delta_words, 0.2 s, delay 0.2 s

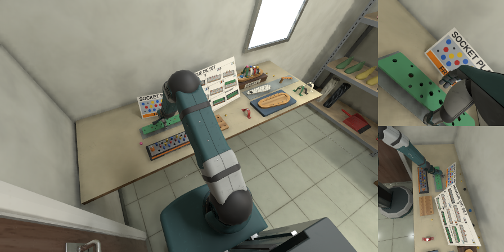R -167 784 646, 1 100 0, -45 1 89, 75, tips 15 2 124, 21 92 125, 4 92 125. Base. Head -23 52. Camera 1621, 0 79 62, 100 0 0

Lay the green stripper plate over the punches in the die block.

R right 1 down 8 tipaway 0 close 6t500504500i500496500m500495500 B500500500 E501500
